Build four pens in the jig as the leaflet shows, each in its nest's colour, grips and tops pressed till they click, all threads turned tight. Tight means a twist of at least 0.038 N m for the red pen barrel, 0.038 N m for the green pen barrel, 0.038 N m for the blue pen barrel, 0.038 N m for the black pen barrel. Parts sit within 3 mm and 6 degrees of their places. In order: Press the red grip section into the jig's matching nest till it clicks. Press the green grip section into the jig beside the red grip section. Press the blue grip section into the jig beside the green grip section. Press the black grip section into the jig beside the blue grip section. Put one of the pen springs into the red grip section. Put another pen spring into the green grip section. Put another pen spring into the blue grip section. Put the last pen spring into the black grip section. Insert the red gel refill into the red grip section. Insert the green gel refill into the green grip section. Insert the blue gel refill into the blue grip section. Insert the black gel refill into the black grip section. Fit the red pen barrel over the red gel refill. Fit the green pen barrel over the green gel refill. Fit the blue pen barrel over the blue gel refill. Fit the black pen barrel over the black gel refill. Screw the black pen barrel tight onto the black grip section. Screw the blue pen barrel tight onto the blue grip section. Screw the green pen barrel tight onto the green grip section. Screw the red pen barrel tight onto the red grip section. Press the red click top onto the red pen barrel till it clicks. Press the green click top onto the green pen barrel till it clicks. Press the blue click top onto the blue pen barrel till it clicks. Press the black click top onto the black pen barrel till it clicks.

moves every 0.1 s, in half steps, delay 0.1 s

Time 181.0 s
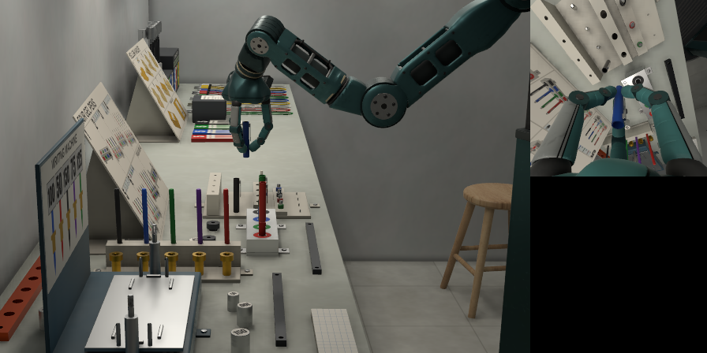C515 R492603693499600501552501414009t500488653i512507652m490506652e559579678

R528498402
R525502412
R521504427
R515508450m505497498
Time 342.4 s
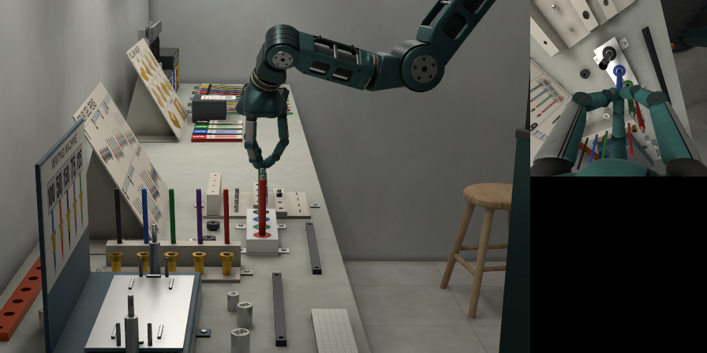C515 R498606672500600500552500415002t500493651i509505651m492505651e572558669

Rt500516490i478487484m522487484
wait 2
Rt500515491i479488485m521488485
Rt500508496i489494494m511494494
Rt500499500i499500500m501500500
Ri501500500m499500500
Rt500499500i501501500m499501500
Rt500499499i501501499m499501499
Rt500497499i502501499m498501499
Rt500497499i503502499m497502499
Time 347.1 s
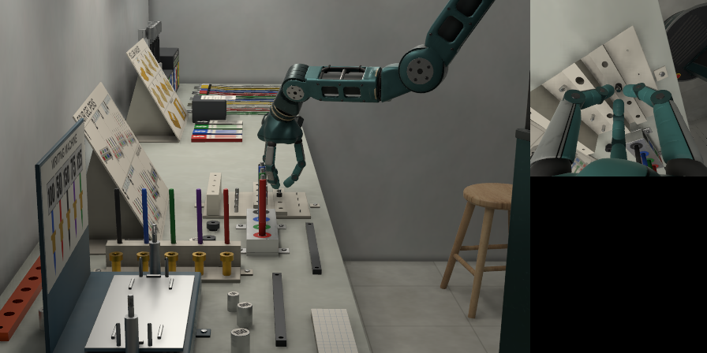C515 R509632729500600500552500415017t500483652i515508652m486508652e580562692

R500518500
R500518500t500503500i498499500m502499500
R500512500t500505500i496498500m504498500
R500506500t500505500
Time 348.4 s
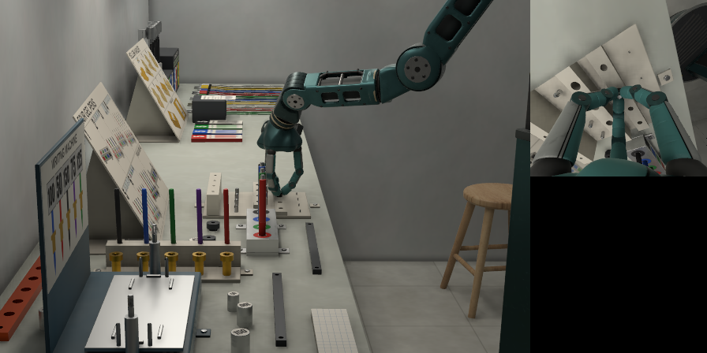C515 R509636729500600500552500415005t500491652i510506652m491505652e579561693

R500494500
R501480498
R499458496
R499438489
R493422471
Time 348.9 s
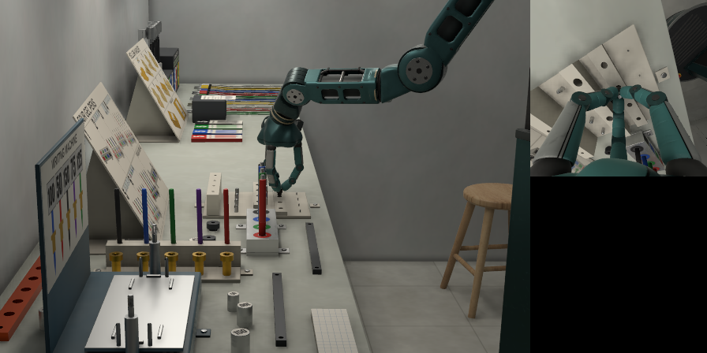C515 R509632728500600500552500415005t500491652i510506652m491505652e580562692

R488418451
R482422433
R481426423
R480434418
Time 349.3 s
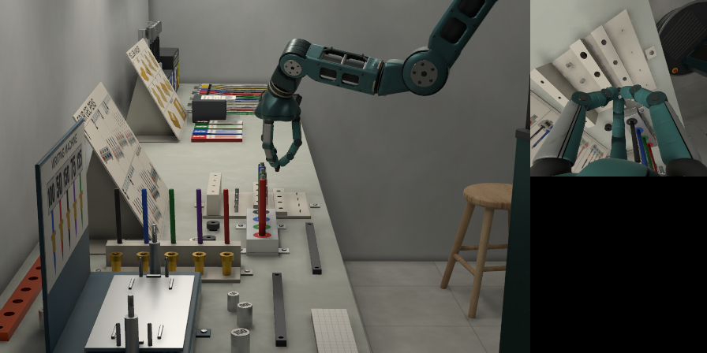C515 R506613717500600500552500415005t500491652i510506652m491505652e579563687

R479438414
R478450409
R476462405
R478482411
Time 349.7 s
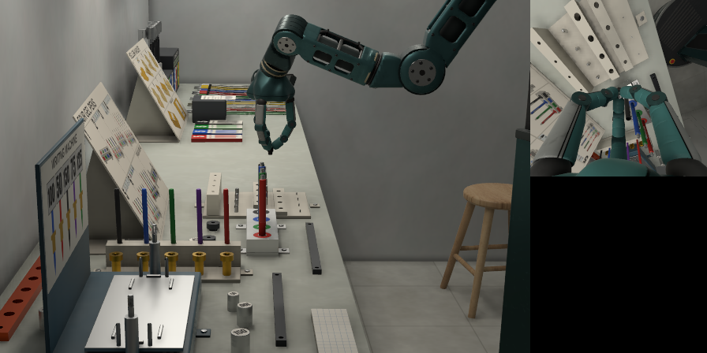C515 R502602699500600500552500415005t500491652i510506652m491505652e574560680

R479494422
R487508447
R493512471
R499512489
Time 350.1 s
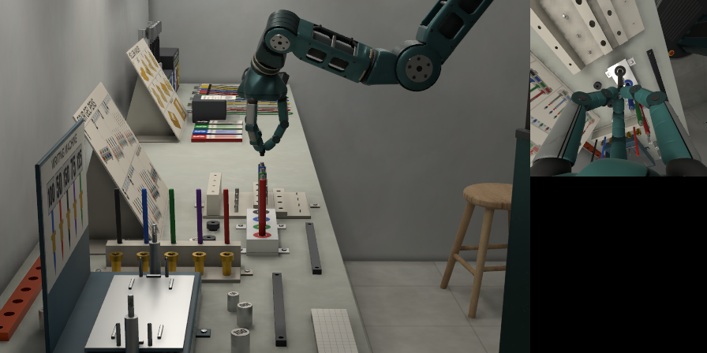C515 R498601686500600500552500415005t500491652i510506652m491505652e572559675

hold
R500502500
hold
hold
hold
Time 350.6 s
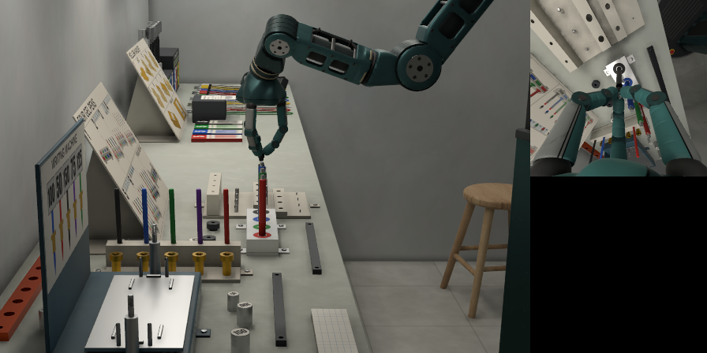C515 R498602684500600500552500415005t500491652i510506652m491505652e572558674

R501504502
R501506502
R501510502
R500510500
R500512500
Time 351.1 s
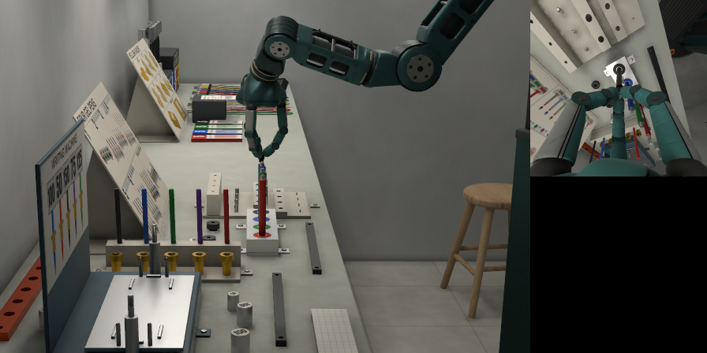C515 R498604685500600500552500415005t500491652i510506652m491505652e572559675

R500510500
hold
hold
hold
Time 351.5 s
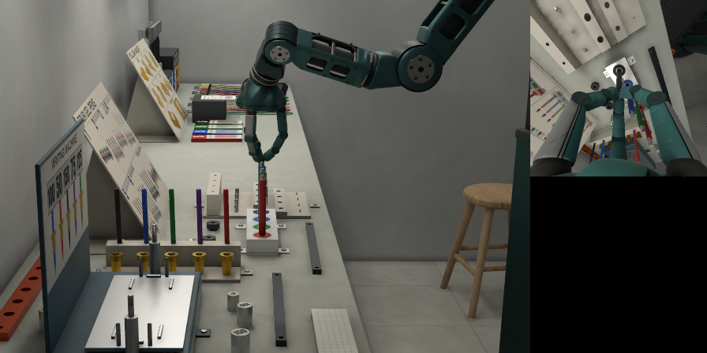C515 R498605685500600500552500415005t500491652i510506652m491505652e572559675

R500508500t500508496i489494494m511494494
R502516499t500515492i481490488m518490488
R502522499t500518489i477487484m522487484
R504528499t500516491i480489486m520489487
R504530501t500511494i485491491m514492491
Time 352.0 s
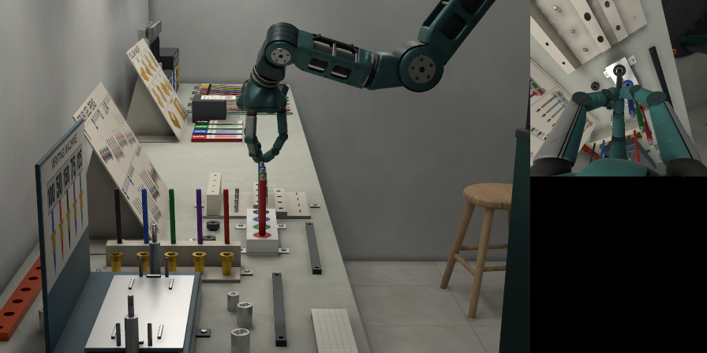C515 R498606684499600500552501415002t500492652i509505651m492505651e572559675

Rt500507497i490494495m509495495
R502520501t500504499i494497498m505497498
R500506500
R500500500
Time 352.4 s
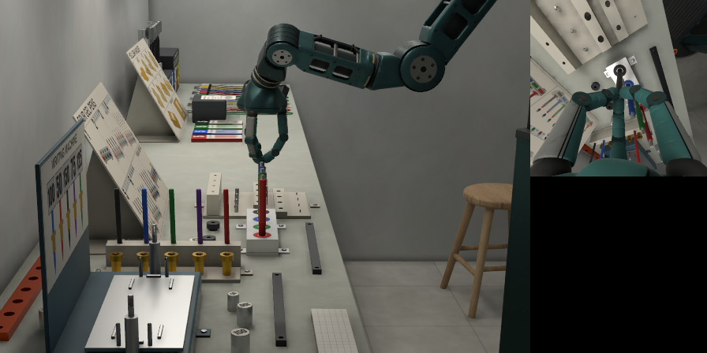C515 R498606684499600500552501415003t500491652i509505651m491505651e573559675

R500498500t500505497
Ri493496496m507496496
Ri491495495m508495495
Rt500507497i490495495m509495495
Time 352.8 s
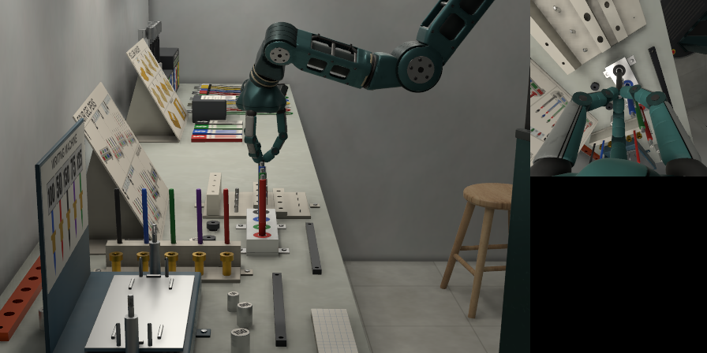C515 R498606684500600500552500415004t500491652i510506652m491505652e572559675

Rt500508496i490494494m510494494
Rt500506497i492495496m508496496
Rt500502499i497498499m503498499
R500498500t500499500i501500500m499500500
Rt500498500i501501500m499501500
Rt500498500i502501500m498501500
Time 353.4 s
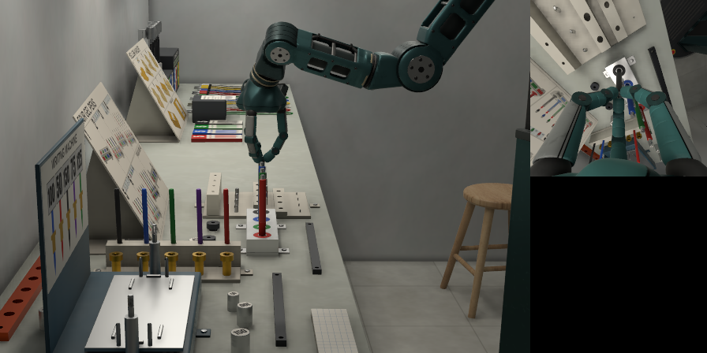C515 R498606684500600500552500415007t500490653i511506653m490506652e572559675

Rt500498500i502501500m498501500
Rt500496500i503502500m497502500
Rt500495500
hold
hold
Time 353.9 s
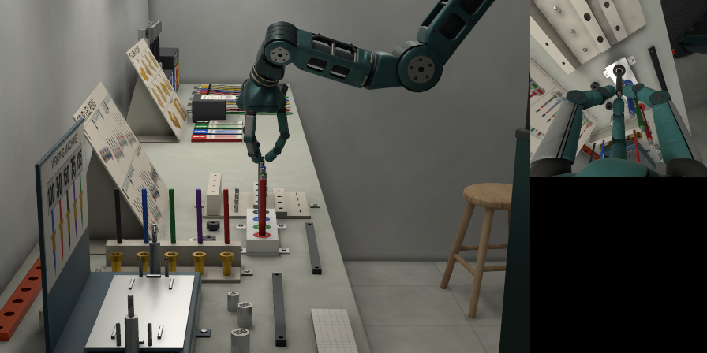C515 R498606684500600500552500415014t500485652i514508652m487508652e572559675

Rt500497500i502501500m498501500
R500494500t500492500i507504500m493504500
R500484500t500487500i511506500m488507500
R502468501t500488500i510506500m489506500
R506456500t500493500i507504500
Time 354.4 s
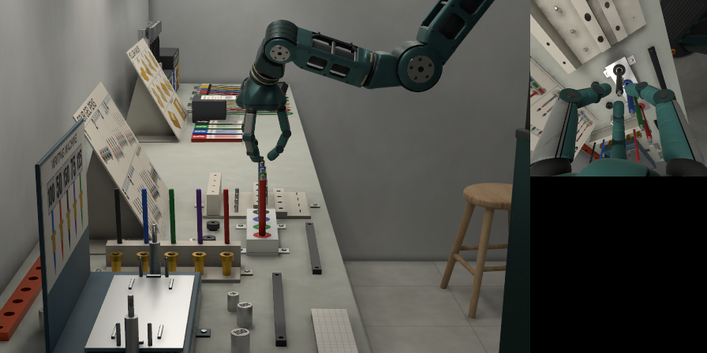C515 R498603684500600500552500415034t500474653i522512652m479512652e572559675

R513450497
R522448495
R535454495
R546460491
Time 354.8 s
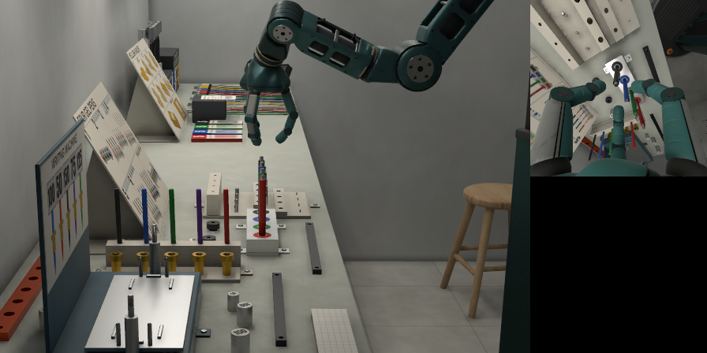C515 R501594684500600500552500415044t500469653i526515652m474515652e572559674

R554470490
R556478490
R548488492
R533496494
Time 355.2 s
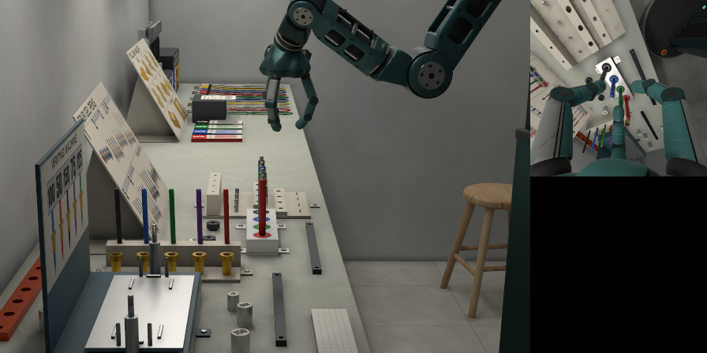C515 R512587682499600500552500415045t500469653i527515652m474515652e579563673

R515500498
R504500499
hold
hold
